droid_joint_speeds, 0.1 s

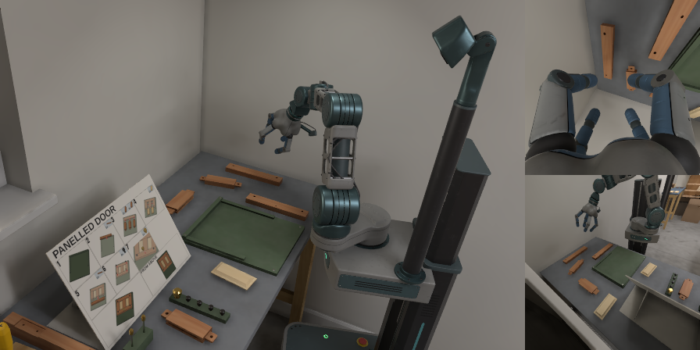R joints -43 118 13 99 -20 37 -96, 399 -339 1041, 38 -38 -84, 78 62 8, 75, tips 0 -47 157, 47 0 157, 0 47 157, -47 0 157. Torso joints 577. Base. Camera 330 1287 1850, 5 -86 -51, -99 -11 10

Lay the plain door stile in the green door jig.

[0.00, 0.01, 0.00, 0.01, -0.01, 0.00, 0.00, 0.53, 0.000, 0.000, 0.000, 0.000, 0.000, 0.000, 0.000, 0.000, 0.000, 0.000, 0.000, 0.000, 0.000, 0.150, 0.002, 0.25]
